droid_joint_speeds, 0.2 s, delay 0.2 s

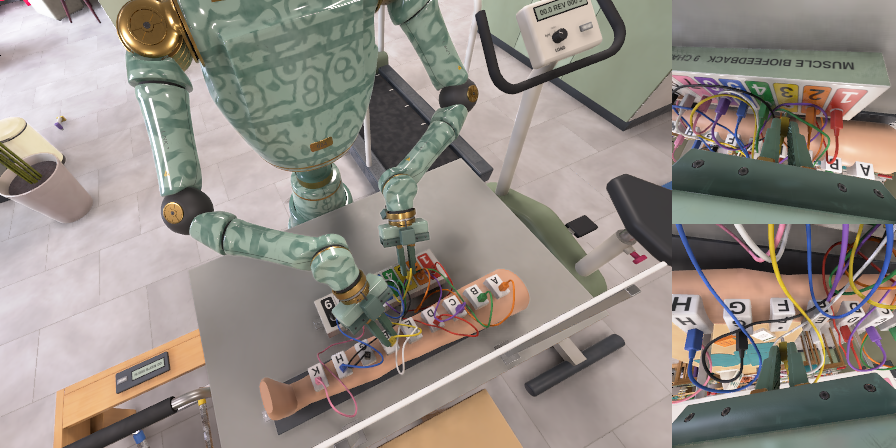R joints 50 19 -70 77 35 -56 60, 595 -57 160, 66 25 -71, -35 94 0, 11. L joints 32 28 -72 97 14 -65 83, 463 77 92, 68 -19 -71, 26 97 -1, 11. Torso joints 472. Base. Camera 716 -163 825, -52 15 -84, 40 91 -9

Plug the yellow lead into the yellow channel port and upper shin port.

[-0.01, -0.01, 0.00, -0.02, -0.02, 0.02, 0.00, 1.00, -0.04, -0.01, 0.00, -0.01, -0.06, 0.02, 0.02, 1.00, 0.000, 0.000, 0.000, 0.00]
